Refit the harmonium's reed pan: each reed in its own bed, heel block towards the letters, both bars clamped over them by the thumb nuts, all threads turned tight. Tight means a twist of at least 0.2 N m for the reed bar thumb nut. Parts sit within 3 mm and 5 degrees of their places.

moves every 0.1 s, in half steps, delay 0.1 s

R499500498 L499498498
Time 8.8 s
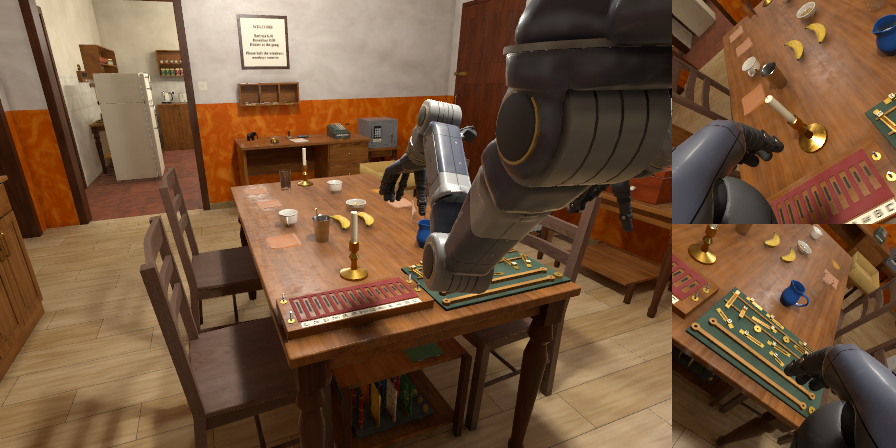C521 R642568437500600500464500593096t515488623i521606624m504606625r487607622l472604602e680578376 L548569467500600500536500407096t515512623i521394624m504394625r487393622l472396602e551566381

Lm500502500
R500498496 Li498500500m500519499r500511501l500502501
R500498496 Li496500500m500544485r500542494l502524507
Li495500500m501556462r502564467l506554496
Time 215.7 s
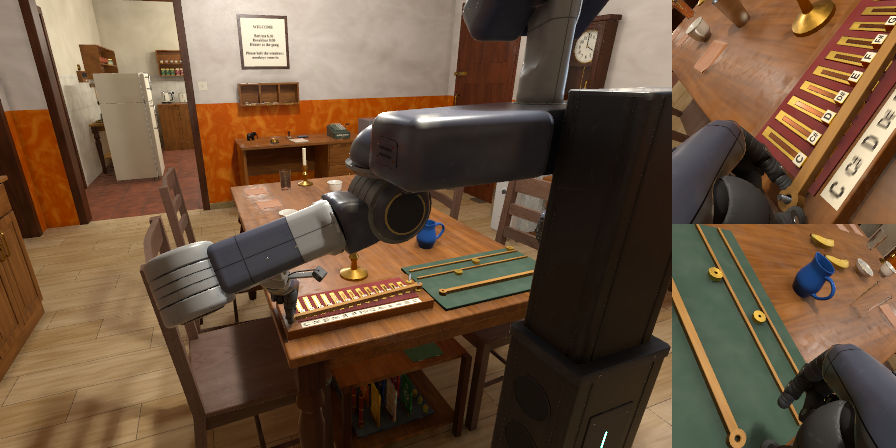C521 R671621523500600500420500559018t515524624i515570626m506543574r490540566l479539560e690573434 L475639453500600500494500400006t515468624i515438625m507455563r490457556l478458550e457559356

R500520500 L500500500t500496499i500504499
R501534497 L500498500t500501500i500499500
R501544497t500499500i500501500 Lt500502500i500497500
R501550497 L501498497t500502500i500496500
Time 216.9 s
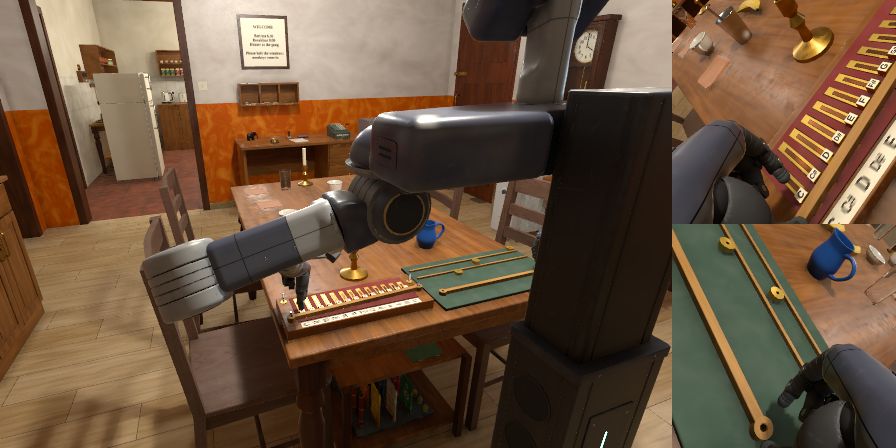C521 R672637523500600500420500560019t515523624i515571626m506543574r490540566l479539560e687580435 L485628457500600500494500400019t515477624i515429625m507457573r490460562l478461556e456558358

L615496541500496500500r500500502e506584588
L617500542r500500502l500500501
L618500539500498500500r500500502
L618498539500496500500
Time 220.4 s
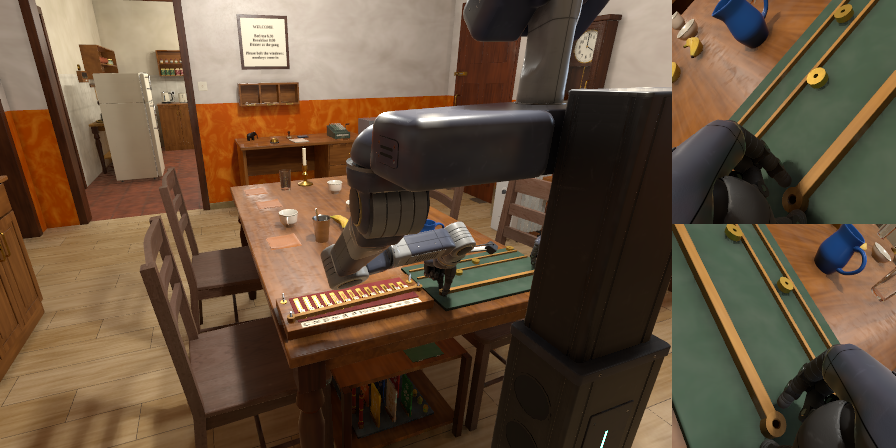C521 R672644523500600500419500559018t515524624i515570626m506543574r490540566l479539560e685583435 L581644492500600500503500400013t515473624i515433625m507456573r490460565l478461559e508596437

Lt500502500
hold
Rt500504500i499495500 Lt500494500i500504500
Rt500505500i500494500 Lt500494500i500505500
Rt500505500i500493500 Li500506500
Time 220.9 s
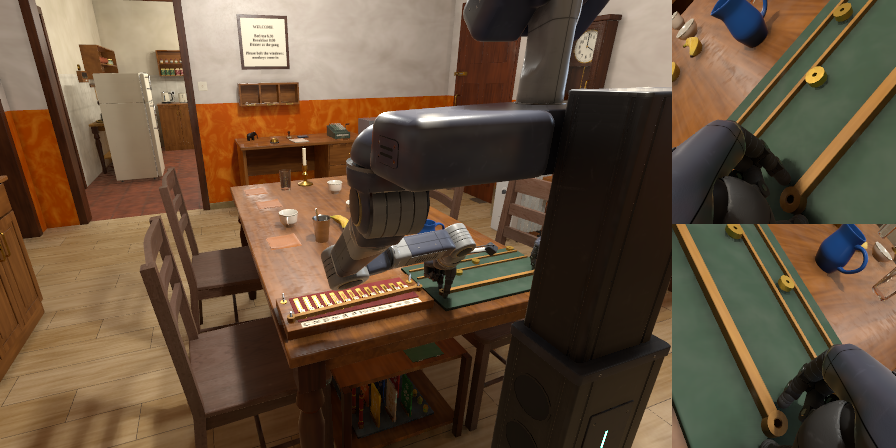C521 R672645524500600500420500559015t515525624i515568626m506543574r490540566l479539560e685583435 L582645492500600500503500400014t515473625i515432626m506457574r490460566l478461560e508596437

Rt500505500i501493500 L498500497t499495500i500506500
Rt500504500i500493500 Lt500496500i501506500
Rt500500499i500497499 Lt500498500i500502500
Rt500506498i501492497l500500499 Lt501494498i501508498r500500499
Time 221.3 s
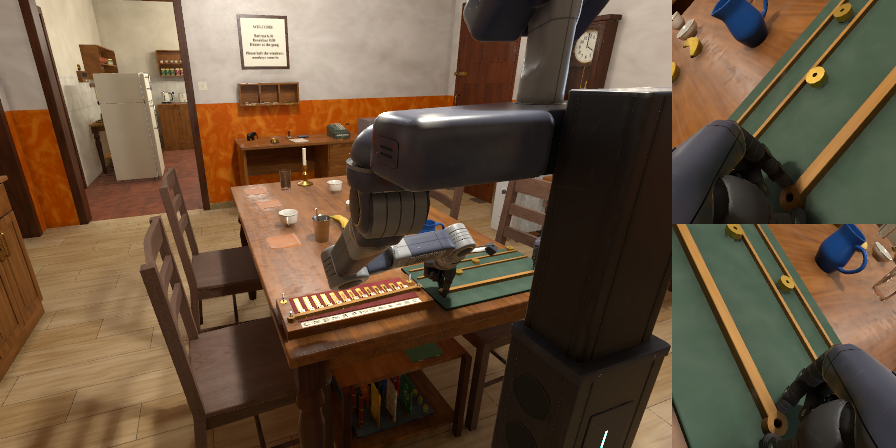C521 R672644524500600500420500559009t515529625i515563626m506543574r490540566l479539560e685583435 L582645492500600500503500400008t515469625i515436626m506456574r490460566l478461560e508596437

Rt501513496i502486495m500500497r500500497l501500497 Lt501488496i502514495m500500497r500500497l501500497
Rt502518495i503483494 L499500498t501483494i503519493
R499494498t501518495r500500497 L499496498m500500497r500500497
R499486498m500500497r500500497l501500497 L499488498t502482494m500500497r500500497l501500498
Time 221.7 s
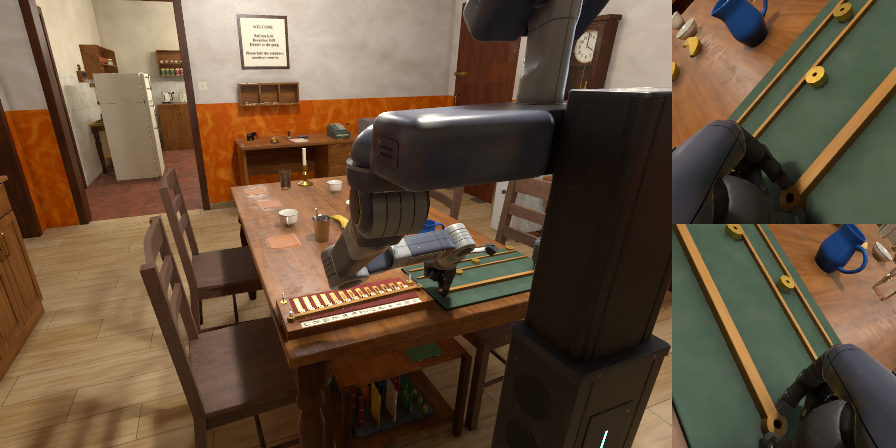C521 R672644524500600500420500559007t516530624i516560625m506544571r490540563l479539557e685583435 L582645492500600500503500400006t515468624i515438625m506456571r490460563l479461557e508596437

R498472497m500500497 L499474498m500500497l501500498
R498460497500500500500m500500497r500500497 L497460499m500500497r500500497l500500498e496484514
R492446498m500500497r500500497l500500498 L492446498m500500497r500500497l500500498e491480517
R481440495e515474494 L481440495e485482511
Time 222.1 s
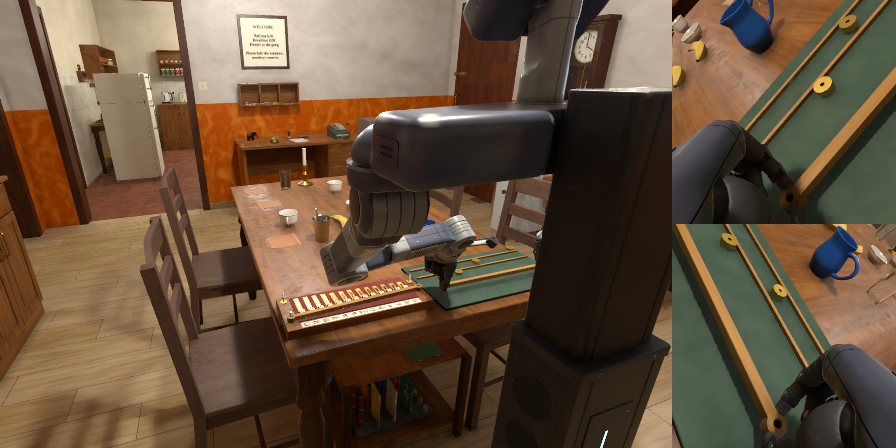C521 R671636523500600500420500560007t516530624i516561625m506544568r491540560l479539554e687580434 L581636492500600500503500400006t515468624i515438625m506456568r490460560l479460554e507593439

R457450489m500500497r499501498l500501498 L457452492m500500497r500499497l500499498e465492494
R432468485 L431468488e445502476
R411484481500502500500m500500497r499501498 L410486486500502500500m500500497l500499498e430510457
R399494479r500501499l500501499 L397496484e421510441
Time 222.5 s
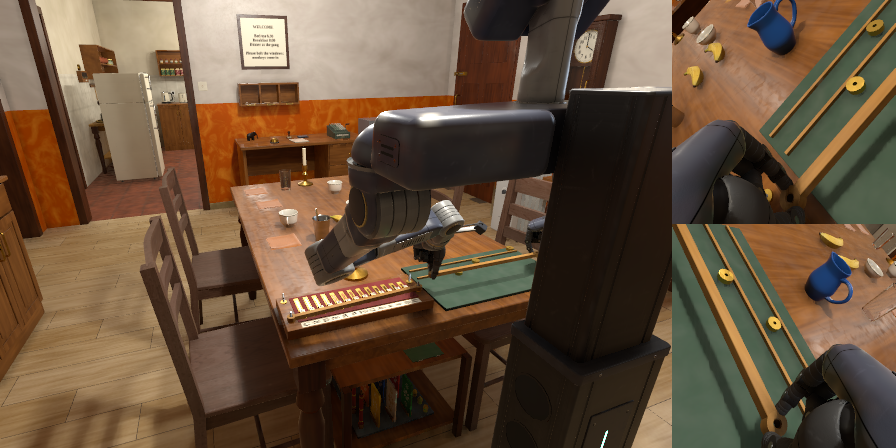C521 R657629521500600500420500560007t516530624i516561625m506544565r490540558l479540552e688579431 L567629490500600500503500400006t515468624i515438625m507456565r491459557l479459552e495593434

R396498478 L394498483m500499498r499499499l500499499e423508431
R396498478m500501499r500502499l500501499 L394500483500502500500e429504425
R396498478501502502500 L394500483e432498423
R395498476 L394498483r500498499e437490423
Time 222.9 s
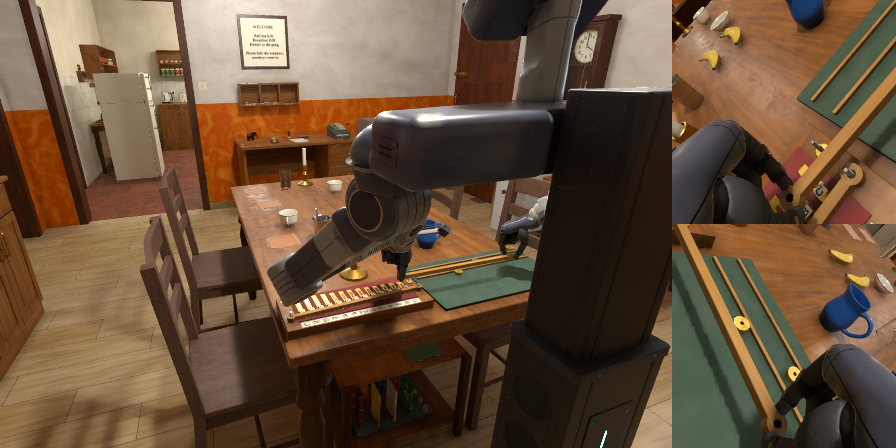C521 R634629516500600500421500561008t516530624i516561625m506545563r490542556l478541551e686582431 L543629487500600501501500400006t515468624i515438625m507455563r490458556l478458551e479594417

R393498477500502500500 L393498484498502501500e442484420
R394498479 L393500484e448480419
R394498479 L394500483e452476422
R395500476 L394498483500502500500e458470425
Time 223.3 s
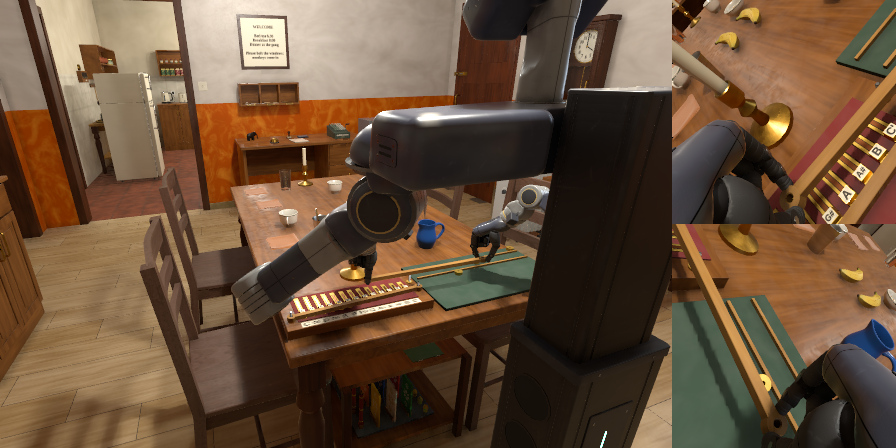C521 R610629512501600500421500562008t516530624i516561625m506545563r490542556l478541551e682585439 L519629483500600500500500400006t515468624i515438625m507455563r490457556l478458551e467590399

R395498476501502502500 L394498483e465466428
R396498478 L394498483e469464432
R396500478500502500500 L394498483500502500500
R396498478 L393500484
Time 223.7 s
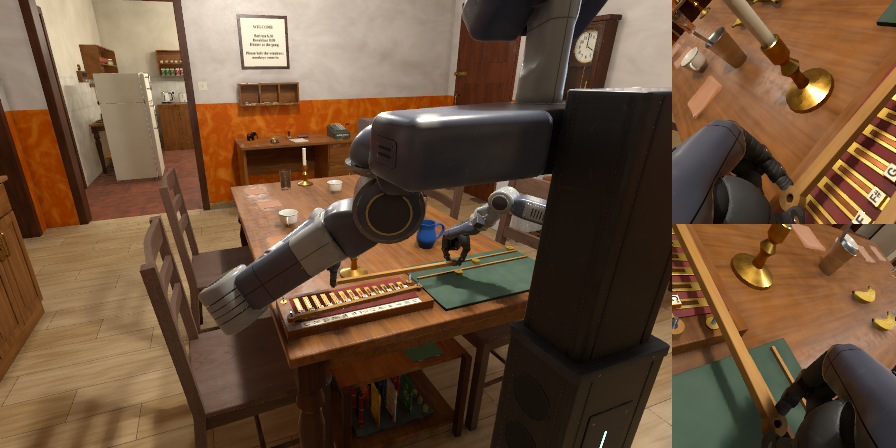C521 R587629507500600500422500563008t516530624i516561625m506545563r490542556l478541551e672591450 L495629480500600500499500400006t515468624i515438625m507455563r490457556l478458551e460582383

R396498478 L394500486
R399500479501502502500 L397498484e486464462
R411502481 L412500485500502500500e489468472
R429504484 L429504487e495480482
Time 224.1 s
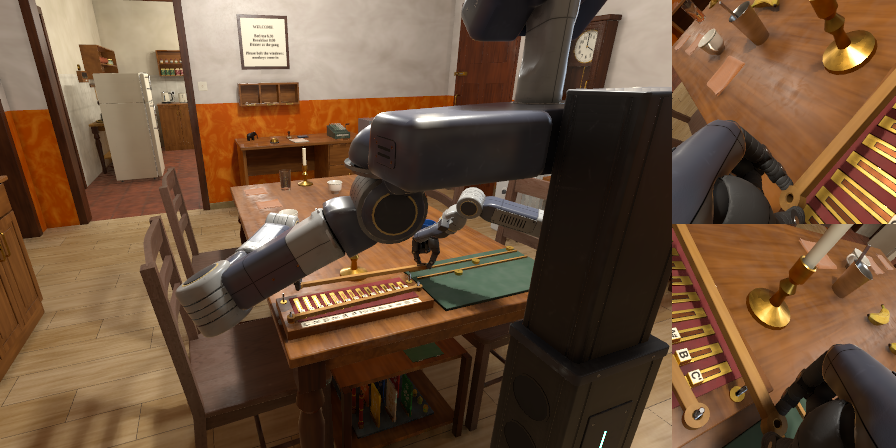C521 R564629503500600500423500564008t516530624i516561625m506545563r490542556l478541551e657595462 L473629477500600500498500400006t515468624i515438625m507455563r490457556l478458551e457575374

R457506489500500500500 L457506492e498492492
R481506495 L482506496
R495504498 L495504498
R502500499501500502500 L501500497
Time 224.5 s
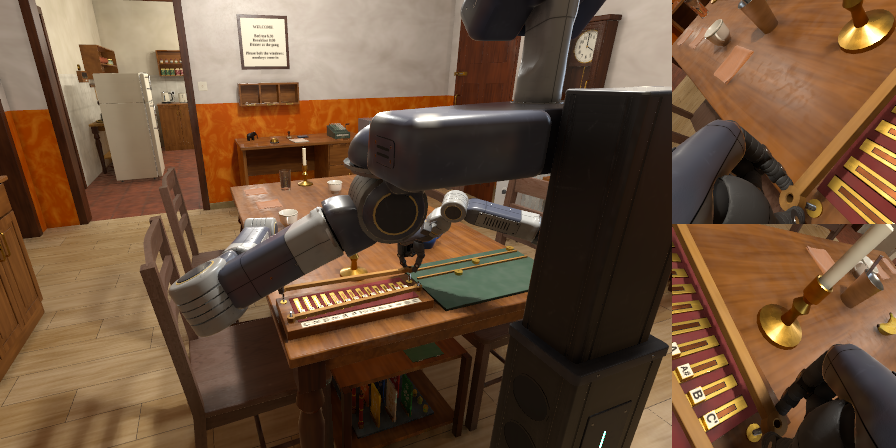C521 R558630501500600500423500564008t516530624i516561625m506545563r490542556l478541551e652596465 L466631476500600500497500400006t515468624i515438625m507455563r490457556l478458551e457574372

hold
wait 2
R502500499
L503498501
R504500500 L504498500
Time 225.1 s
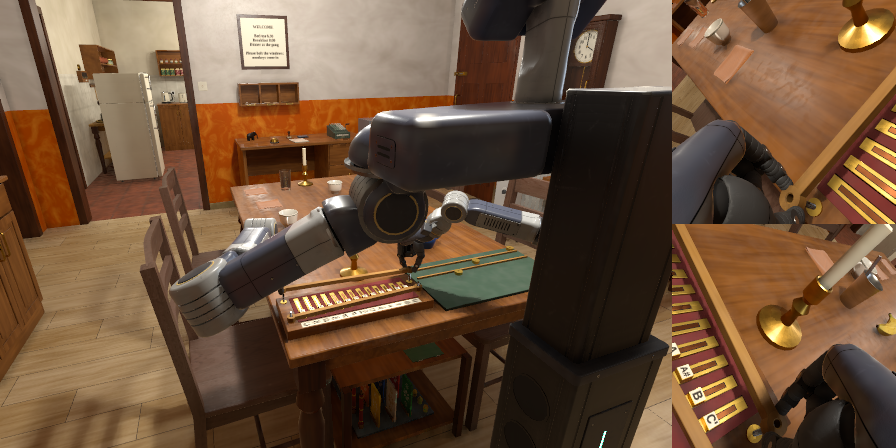C521 R558630501500600500423500564008t516530624i516561625m506545563r490542556l478541551e652596464 L466631476500600500497500400006t515468624i515438625m507455563r490457556l478458551e457574372

hold
hold
hold
R501502497 L502504499
R501506497 L501508497
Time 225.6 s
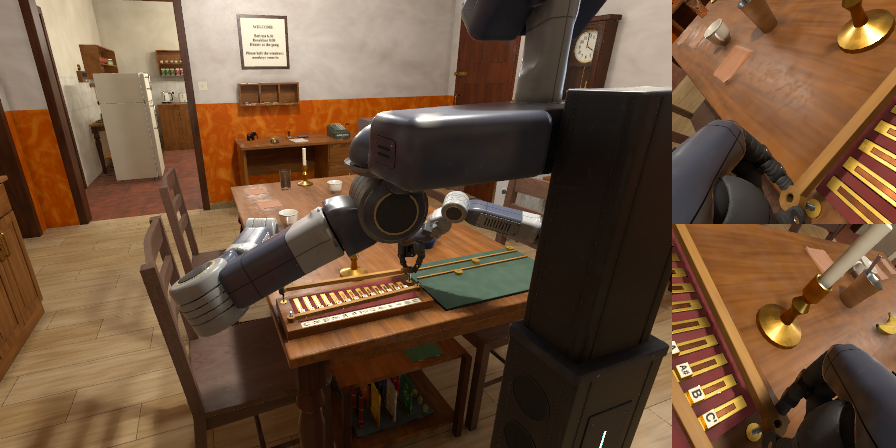C521 R558630502500600500423500564008t516530624i516561625m506545563r490542556l478541551e653596464 L467631476500600500497500400006t515468624i515438625m507455563r490457556l478458551e457574372

R502508499 L501508497
R502510499 L502510499
R502510499 L502510499
R501508497 L502506499
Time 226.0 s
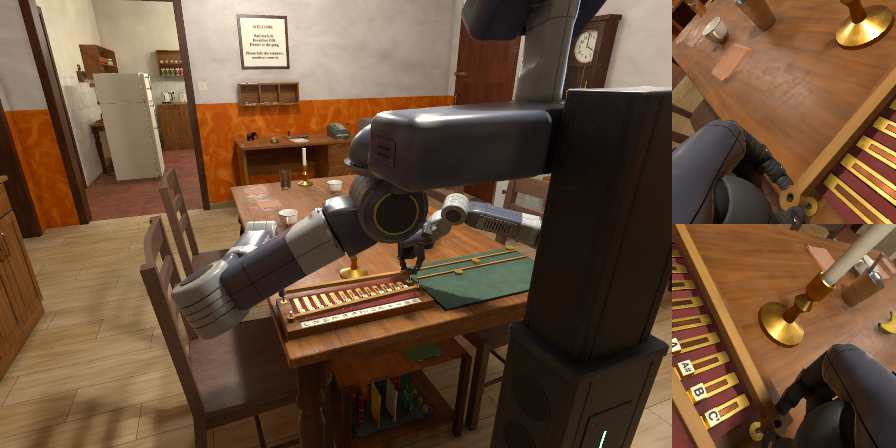C521 R558633502500600500423500564008t516530624i516561625m506545563r490542556l478541551e653597463 L467633476500600500497500400006t515468624i515438625m507455563r490457556l478458551e458575372

R501504497 L502502499
L502500499
hold
hold
hold
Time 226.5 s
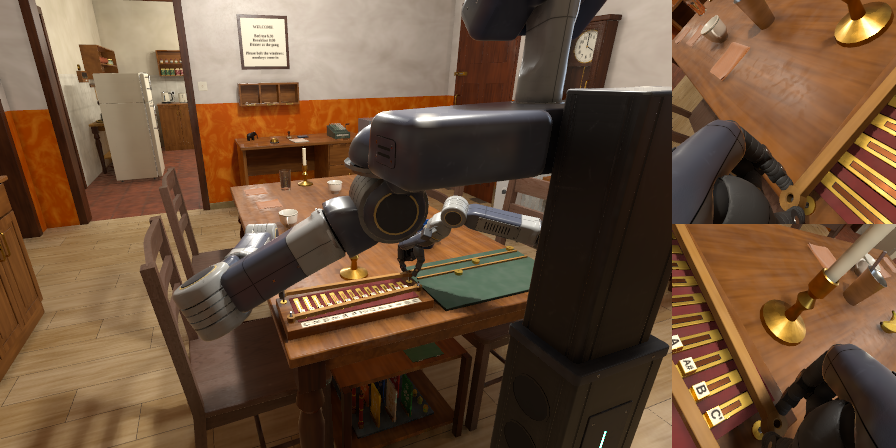C521 R558633501500600500423500564007t515530624i516561625m506545563r490543556l478542551e653597463 L467634476500600500497500400006t515468624i515438625m507455563r490457556l478458551e458576372

hold
R501498497
Rt499517494r500501499l500501500
Lt504483494
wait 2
R502506499 L502506499
R502514499 L502514499
R501518497 L502518499
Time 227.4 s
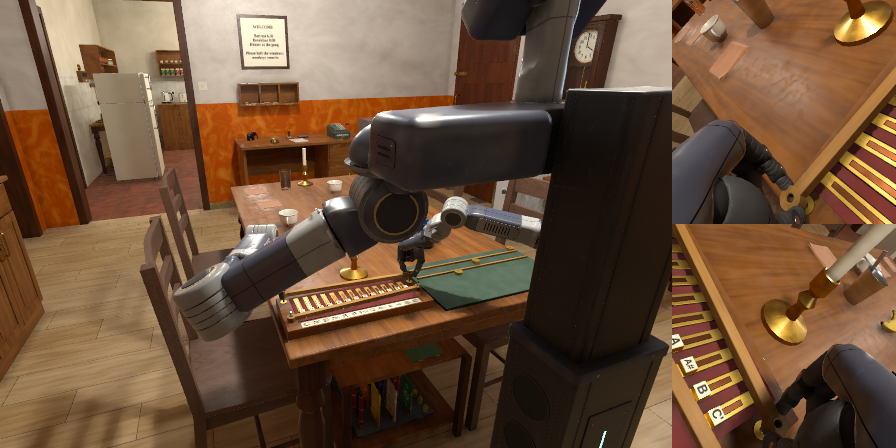C521 R558635501500600500423500564007t515530624i516561625m506545563r490543556l478542551e653598462 L466635476500600500497500400006t516468624i515439625m507455563r490457556l478458551e458576372

R502518499 L502518499
R502514499 L502512499
R502508499 L502508499
hold
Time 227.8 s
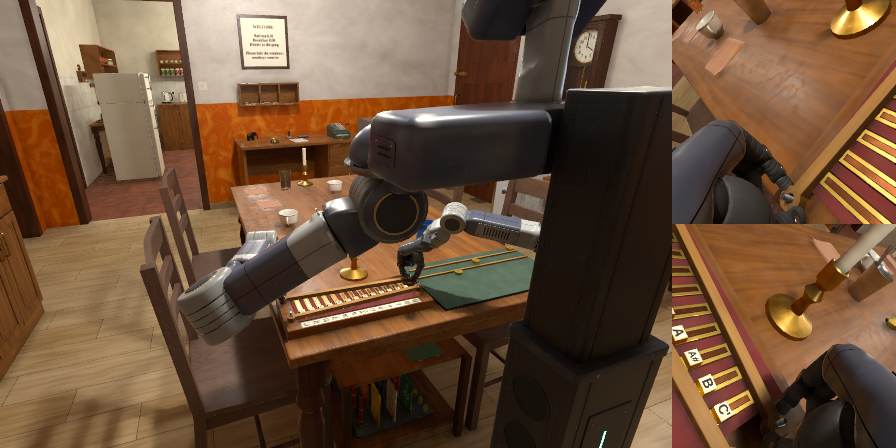C521 R558638501500600500423500564007t515530624i516561625m506545563r490543556l478542551e652599461 L466639476500600500497500400007t516469624i515439625m507455563r490457556l478458551e459578373

R501500497
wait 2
Rt500513497i502487496 Lt502486496i502512496
R502498499t500504499i501496499 L501500497t501495499i501504499
Rt500499500i500501500 Lt500501500i500499500
R502496499t500498500i500502500 Lt500502500i500498500
R502494499t500497500i500503500 L502498499t500503500i499497500
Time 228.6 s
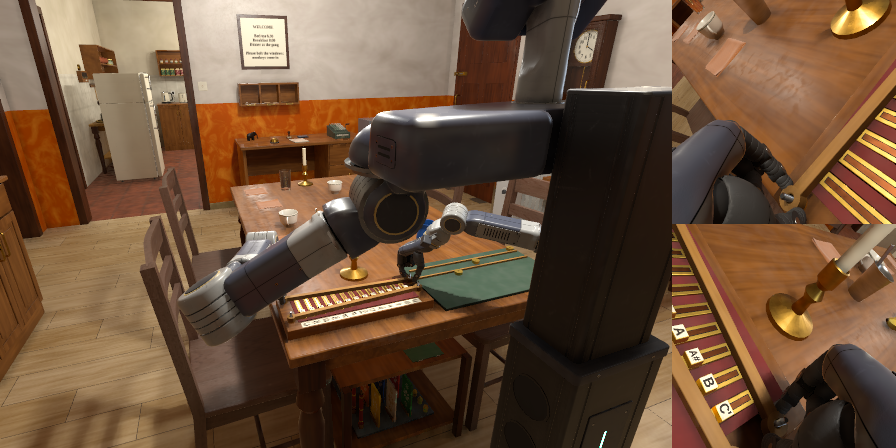C521 R558638501500600500423500564010t515528624i516563626m506545563r490543556l478542551e653599460 L466639476500600500497500400009t515470624i516437625m507455563r490457556l478458551e459578372

R502492499t500501500i500499500 L502494499t500504500i499496500
R502480499t500496500i500504500m500500501r500500501e502490515 L501484497t500506500i500494500m500502503r500502504l500501501
R503468498t500497500i499505500m500501504r500499502l500500503 L501472497t500504500m500502505l501502505
R521460500500498500500t500494500i499508499m500500505r500498506l501498505 L494456497i500497500m500501508r500502507l500501504e487474498
